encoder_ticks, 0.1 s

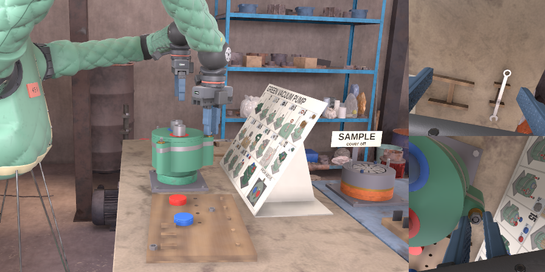R joints -41 146 36 119 119 -56 113, 664 -188 149, -1 0 -100, 83 56 -1, 17. L joints 99 46 -84 126 -79 96 -96, 593 121 206, 0 0 -100, -6 100 0, 110. Torso joints 547. Camera 508 -1324 389, 12 97 -22, 99 -11 3
1582,3709,2456,3404,3402,1406,3332,17,3171,2569,1087,3480,1152,3139,959,110,547

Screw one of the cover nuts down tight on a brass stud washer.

1566,3689,2484,3407,3375,1384,3279,27,3171,2569,1088,3481,1153,3139,960,110,546
